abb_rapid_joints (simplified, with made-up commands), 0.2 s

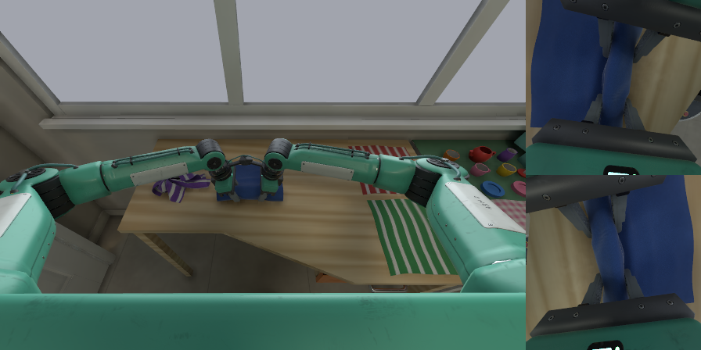R joints 64 23 -87 95 69 -71 -19, 543 4 759, 1 24 -97, 100 1 1, 39. L joints 62 36 -85 101 73 -69 -26, 541 93 759, 0 -27 -96, -100 -2 1, 37. Torso joints 612. Base. Head 0 52. Camera 131 0 1395, 61 0 -79, 0 -100 0
T_ROB_R: MoveAbsJ [63.6,23.4,-86.9,94.8,69.1,-71.0,-19.5], v10, fine, tool0;
T_ROB_R: g_MoveTo 38.7;
T_ROB_L: MoveAbsJ [62.3,36.5,-85.4,100.8,72.6,-68.5,-25.7], v10, fine, tool0;
T_ROB_L: g_MoveTo 37.3;
Set_torso [611.8];
Set_base [0.0,0.0,0.0];
Set_head [-0.1,52.0];

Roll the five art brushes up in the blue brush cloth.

T_ROB_R: g_MoveTo 35.7;
Set_base [0.0,-0.1,0.0];
